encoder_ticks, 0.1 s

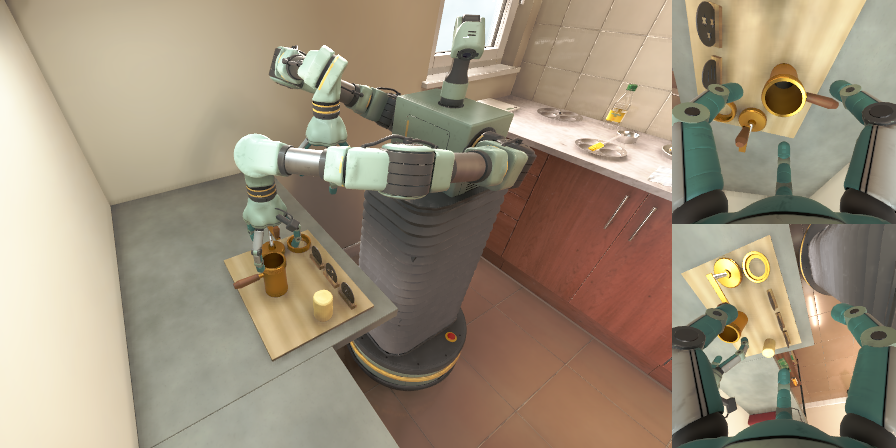R joints 115 16 -85 100 -105 120 94, 413 -18 280, -1 0 -100, -67 74 0, 114, tips 0 -64 147, 57 33 147, -57 33 147. L joints 105 6 -105 61 -103 103 67, 596 26 156, 0 0 -100, 68 73 0, 105, tips 0 64 147, 51 -29 147, -51 -29 147. Torso joints 294. Base. Camera 770 580 668, -43 -66 -61, -85 53 2
3351,2233,1085,3189,849,3416,3115,114,0,-64,147,57,33,147,-57,33,147,3242,2119,853,2738,876,3226,2805,105,0,64,147,51,-29,147,-51,-29,147,294,0,0,2048

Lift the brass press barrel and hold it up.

3327,2289,1032,3222,848,3349,2760,85,0,-59,148,44,26,147,-44,26,147,3226,2124,853,2749,870,3208,2821,96,0,56,147,48,-28,147,-48,-28,147,294,0,0,2048
